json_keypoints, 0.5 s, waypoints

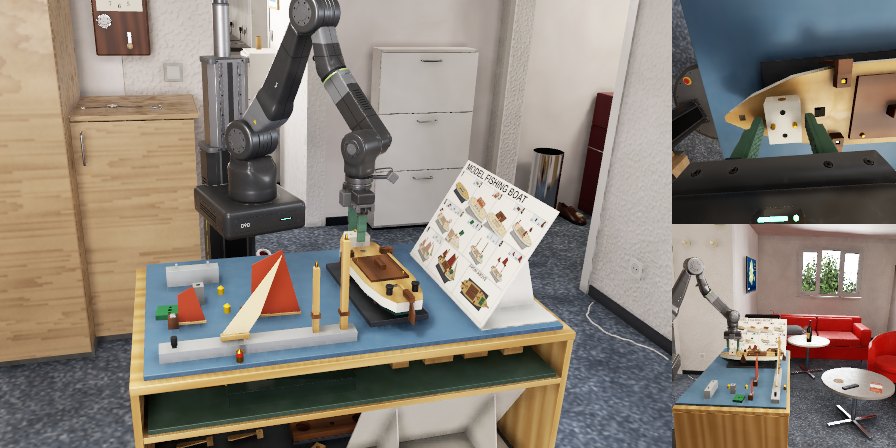R 503 100 121, -1 0 -100, 98 -19 -1, 52. Base. Camera 1787 -701 713, -81 47 -35, 49 87 3
{"arm": {"points": [503.7, 100.2, 241.0, 467.7, 106.8, 121.3, 538.2, 93.4, 120.8]}, "base": [0.0, 0.0, 0.000]}

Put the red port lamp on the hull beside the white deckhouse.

{"arm": {"points": [518.3, 55.7, 291.9, 491.1, 65.1, 172.0, 544.2, 46.0, 171.7]}, "base": [0.1, 0.2, 0.000]}
